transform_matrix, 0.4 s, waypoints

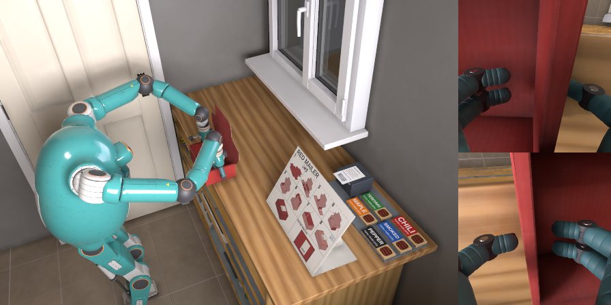R 551 -25 43, 8 14 -99, -1 99 13, 33, tips 0 -25 129, 12 25 131, -12 26 131. L 554 188 13, 0 0 -100, -2 100 0, 50, tips 0 36 133, 12 -31 131, -12 -31 131. Base. Camera 174 -1460 1389, 22 74 -64, 93 -35 -8
right matrix: -0.997 -0.014 0.077 0.551 -0.004 0.991 0.136 -0.025 -0.078 0.135 -0.988 0.043; gripper: 0.033; thumb: 0.000 -0.025 0.129; index: 0.012 0.025 0.131; middle: -0.012 0.026 0.131
left matrix: -1.000 -0.021 0.003 0.554 -0.021 1.000 0.005 0.188 -0.004 0.005 -1.000 0.013; gripper: 0.050; thumb: 0.000 0.036 0.133; index: 0.012 -0.031 0.131; middle: -0.012 -0.031 0.131
base: 0.000 0.000 0.000

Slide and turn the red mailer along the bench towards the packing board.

right matrix: -1.000 -0.013 0.026 0.535 -0.013 1.000 0.013 -0.040 -0.026 0.012 -1.000 0.123; gripper: 0.039; thumb: 0.000 -0.029 0.130; index: 0.012 0.028 0.130; middle: -0.012 0.028 0.130
left matrix: -1.000 -0.021 0.000 0.553 -0.021 1.000 0.007 0.190 0.000 0.007 -1.000 0.013; gripper: 0.038; thumb: 0.000 0.031 0.130; index: 0.012 -0.024 0.131; middle: -0.012 -0.024 0.131
base: -0.001 0.000 0.000
